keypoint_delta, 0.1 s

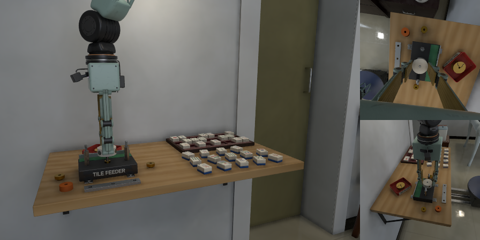R -226 217 782, 0 100 0, -36 0 93, 55. Camera 312, 0 18 98, 100 0 0

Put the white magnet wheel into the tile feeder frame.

R500506500498500506503500494
